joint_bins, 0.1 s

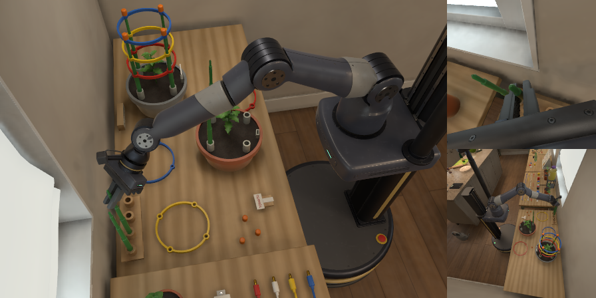R joints -7 70 41 34 32 132, 823 160 257, 59 37 -72, 54 -84 0, 8. Torso joints 582. Base. Camera 598 684 1213, -9 -55 -83, -98 17 -1

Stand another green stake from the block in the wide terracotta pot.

128 123 127 123 133 134 0 128 128 128 128
